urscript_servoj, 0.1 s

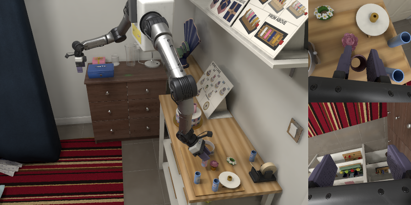R joints 9 47 -19 91 -132 86 28, 432 -446 241, 0 0 -100, -24 -97 0, 94. L joints -4 69 -96 86 37 -51 25, -133 588 116, -58 44 -68, 60 80 0, 30. Torso joints 703. Base. Camera 434 1455 1098, -25 -80 -54, -95 30 0
servoj([0.1634, 0.8243, -0.3357, 1.5935, -2.3078, 1.4968, 0.4847]) # right
rq_move(0) # right
servoj([-0.0742, 1.2070, -1.6749, 1.4941, 0.6525, -0.8979, 0.4402]) # left
rq_move(174) # left
set_torso([0.703])
set_base([0.000, 0.000, 0.0000])

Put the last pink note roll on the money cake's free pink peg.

servoj([-0.0701, 1.2337, -1.6893, 1.6643, 0.6636, -0.9708, 0.5696]) # left
rq_move(195) # left
set_base([0.000, 0.000, -0.0001])
